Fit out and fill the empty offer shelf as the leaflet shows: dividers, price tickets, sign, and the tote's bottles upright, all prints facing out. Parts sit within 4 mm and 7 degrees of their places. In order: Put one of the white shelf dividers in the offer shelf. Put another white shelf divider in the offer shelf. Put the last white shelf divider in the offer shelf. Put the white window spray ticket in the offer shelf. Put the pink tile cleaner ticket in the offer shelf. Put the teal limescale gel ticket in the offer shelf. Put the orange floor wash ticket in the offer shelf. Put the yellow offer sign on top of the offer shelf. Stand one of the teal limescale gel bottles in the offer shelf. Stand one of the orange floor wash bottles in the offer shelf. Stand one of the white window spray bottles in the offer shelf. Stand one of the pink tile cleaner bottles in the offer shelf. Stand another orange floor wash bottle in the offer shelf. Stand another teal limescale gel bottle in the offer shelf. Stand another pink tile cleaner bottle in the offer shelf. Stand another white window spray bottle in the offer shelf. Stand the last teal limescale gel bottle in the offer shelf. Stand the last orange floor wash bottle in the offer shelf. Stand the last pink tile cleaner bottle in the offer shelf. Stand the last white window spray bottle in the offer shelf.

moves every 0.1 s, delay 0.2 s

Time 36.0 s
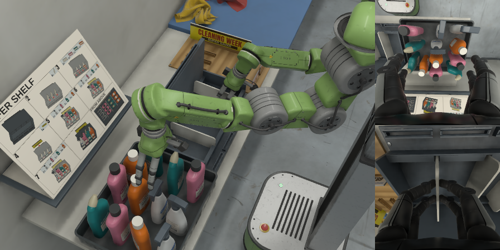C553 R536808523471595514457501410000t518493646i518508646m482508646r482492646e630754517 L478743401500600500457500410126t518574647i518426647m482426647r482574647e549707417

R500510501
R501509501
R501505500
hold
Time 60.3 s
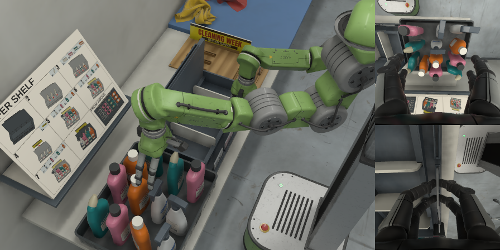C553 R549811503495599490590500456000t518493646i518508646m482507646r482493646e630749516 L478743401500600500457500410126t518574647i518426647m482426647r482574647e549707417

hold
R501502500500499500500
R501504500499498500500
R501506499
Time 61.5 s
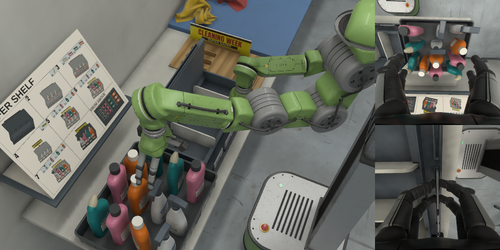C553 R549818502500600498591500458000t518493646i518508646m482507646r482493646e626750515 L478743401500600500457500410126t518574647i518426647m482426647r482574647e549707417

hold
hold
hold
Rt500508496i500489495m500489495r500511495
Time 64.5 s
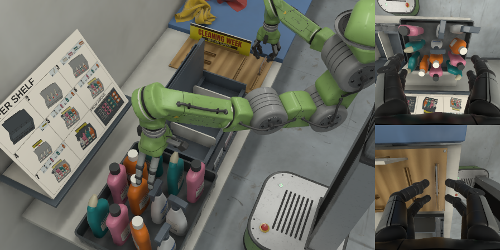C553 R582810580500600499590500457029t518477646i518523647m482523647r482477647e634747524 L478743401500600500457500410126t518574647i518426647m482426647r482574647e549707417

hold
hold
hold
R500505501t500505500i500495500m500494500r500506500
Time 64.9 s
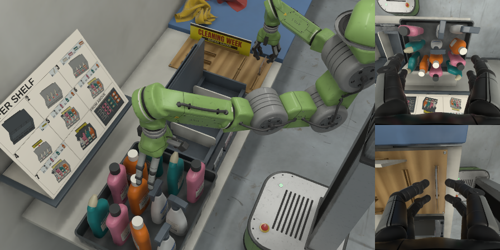C553 R583812581500600500590500457029t518477646i518523647m482523647r482477647e634747523 L478743401500600500457500410126t518574647i518426647m482426647r482574647e549707417

R500510501500501500500
R500516501t500505500i500495500m500494500r500506500
R500518501t500505500i500495500m500494500r500506500
R501516500t500505500i500495500m500494500r500506500
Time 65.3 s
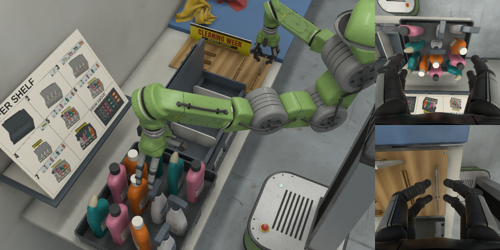C553 R583815581500600500590500456021t518481646i518519647m482518647r482482647e634748524 L478743401500600500457500410126t518574647i518426647m482426647r482574647e549707417

R501512500t500505500i500495500m500494500r500506500
R501506500t500505500i500495500m500494499r500506499
Rt500505500i500495500m500494499r500506499
Rt500505500i500495500m500494500r500506500
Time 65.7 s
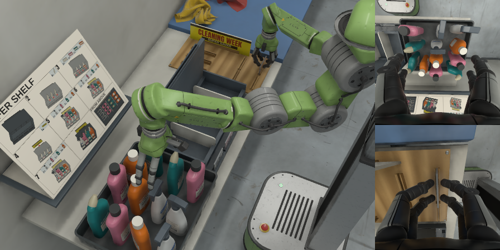C553 R582821581500600500590500456010t518487646i518513647m482512647r482488647e634749524 L478743401500600500457500410126t518574647i518426647m482426647r482574647e549707417

Rt500505500i500495500m500495500
Rt500503500i500495500m500500499r500499500
Rt500503498i500494497m500493497r500506497
Rt500509495i500486493m500484492r500515492
Rt500515492i500479488m500477488r500523488
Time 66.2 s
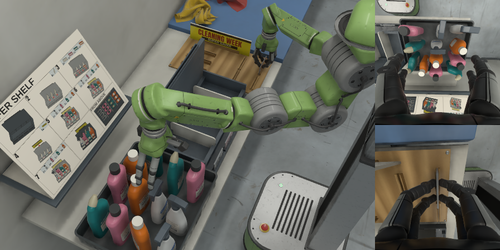C553 R582821581500600500590500456001t518492647i518509648m482509647r482491647e634749524 L478743401500600500457500410126t518574647i518426647m482426647r482574647e549707417

R501498501t500516492i500478488m500477487r500524487
R501490500
R500480498
R495471488m500477488
R490466476498500500500
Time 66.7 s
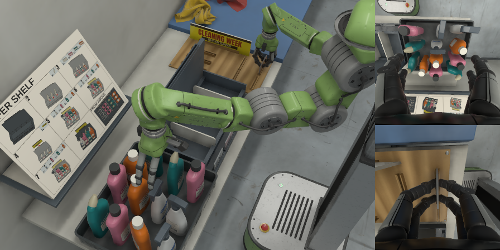C553 R582821581500600500590500456000t518493646i518507646m482507646r482493646e634749524 L478743401500600500457500410126t518574647i518426647m482426647r482574647e549707417

R484468461496500501500
R478474450495500502500
R475483443495500502500
R475490440495500502500
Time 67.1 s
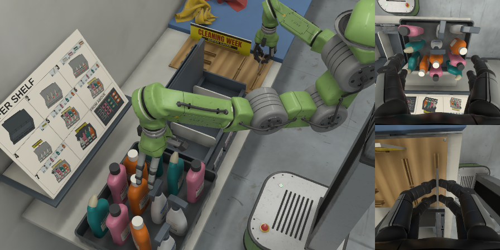C553 R578807572499600498590500456000t518493646i518507646m482507646r482493646e636746521 L478743401500600500457500410126t518574647i518426647m482426647r482574647e549707417

R477497439495500502500
R478502438496499502500
R482511443496499502500
R486518452
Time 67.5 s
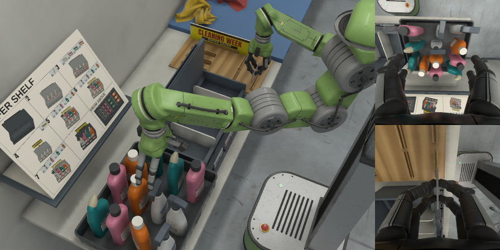C553 R568802548497600493590500456000t518493646i518507646m482507646r482493646e639746518 L478743401500600500457500410126t518574647i518426647m482426647r482574647e549707417

R491521468
R496520482498501501500
R499512493
R501505498
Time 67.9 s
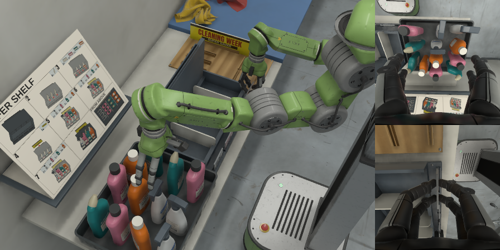C553 R562807530496599491590500457000t518493646i518507646m482507646r482493646e639749517 L478743401500600500457500410126t518574647i518426647m482426647r482574647e549707417

hold
hold
R502502499500499501500
R502504499500498501500
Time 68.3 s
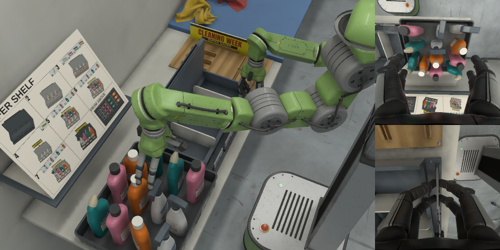C553 R561812527495599489590500456000t518493646i518507646m482507646r482493646e639750517 L478743401500600500457500410126t518574647i518426647m482426647r482574647e549707417

R502506499
R501507500500499500500
R501507501501500499500
R501507501503500499500
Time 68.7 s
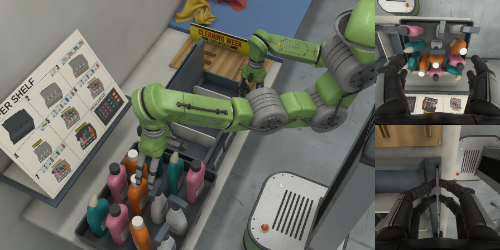C553 R561813526494599489591500458000t518493646i518507646m482507646r482493646e640750517 L478743401500600500457500410126t518574647i518426647m482426647r482574647e549707417

R500508499507500498500
R500510496510500496500
R500506497507500497500
hold
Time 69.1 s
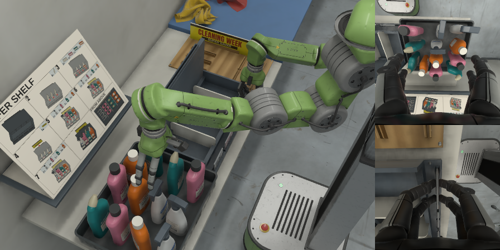C553 R561817526497600494591500458000t518493646i518507646m482507646r482493646e639750517 L478743401500600500457500410126t518574647i518426647m482426647r482574647e549707417

R501500500
hold
Rt500511495i500484492m500483492r500518492
Rt500504499i500494498m500494498r500506498
R502499500t500499500i500501500m500501500r500499500
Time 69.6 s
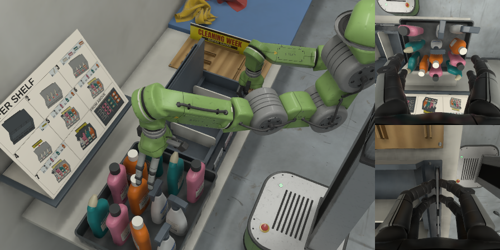C553 R560818525499600500591501458000t518493646i518507646m482507646r482493646e637751517 L478743401500600500457500410126t518574647i518426647m482426647r482574647e549707417

Rt500499500i500501500m500501500e498495500
Rt500498499i500502499m500502499r500499499
R501499501t500498499i500502499m500502499r500498499
R501496501500500500500t500494500i500505500m500506500r500494500
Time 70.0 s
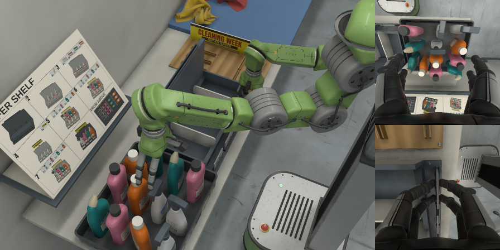C553 R561818525499600500591500458002t518491647i518509647m482509647r482491647e638750517 L478743401500600500457500410126t518574647i518426647m482426647r482574647e549707417

R501488501t500489500i500511500m500511500r500489500
R500478503500503500500t500489500i500512500m500512500r500488500
R500469513498512501500t500492500i500509500r500491500
R500464525497523502500
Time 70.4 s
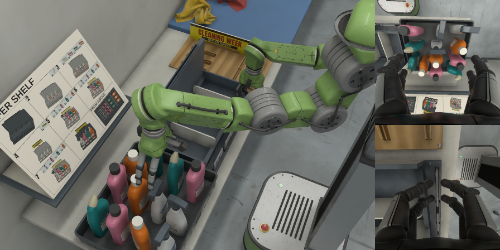C553 R561815526500600500591500458017t518483646i518516646m482516646r482484646e638749517 L478743401500600500457500410126t518574647i518426647m482426647r482574647e549707417

R500466539496531503500
R499472550496535503500
R498481558496536504500
R498487563497536504500
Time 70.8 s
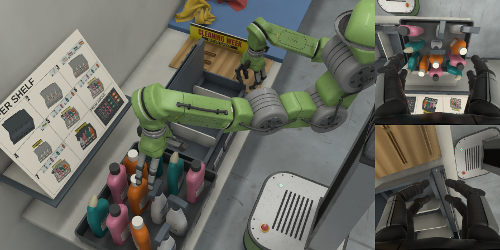C553 R560802537495600496571501430030t518477646i518523646m482523646r482477646e637747518 L478743401500600500457500410126t518574647i518426647m482426647r482574647e549707417

R499493560498536504500
R499496557499536505500
R499502557500534505500
R498505560500533506500
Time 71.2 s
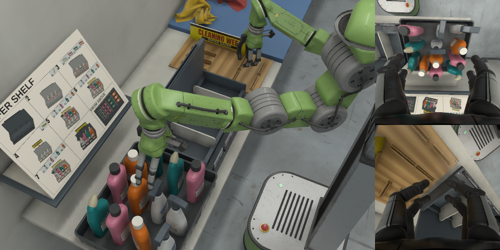C553 R559797558488599495534500406030t518477646i518523646m482523646r482477646e632747522 L478743401500600500457500410126t518574647i518426647m482426647r482574647e549707417

R497507563501530505500
R497509564502526504500
R498509561502523504500
R498509554502520504500
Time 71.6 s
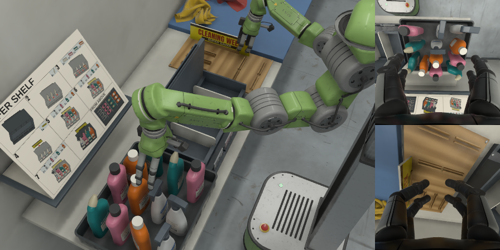C553 R558799586480598503483499401030t518477646i518523646m482523646r482477646e626748530 L478743401500600500457500410126t518574647i518426647m482426647r482574647e549707417

R499507541502515503500
R500506527502510502500
R501503513
R501501503501502500500
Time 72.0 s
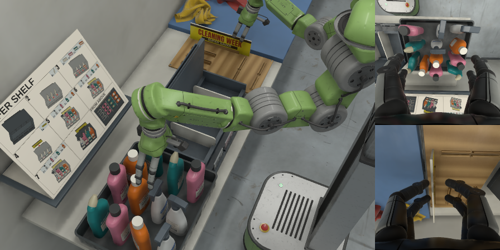C553 R557802605477597509461499408030t518477646i518523646m482523646r482477646e621747540 L478743401500600500457500410126t518574647i518426647m482426647r482574647e549707417

R500499500
hold
R500500500t500502500i500498500m500498500r500502500
R500504500t500504500i500496500m500496500r500504500
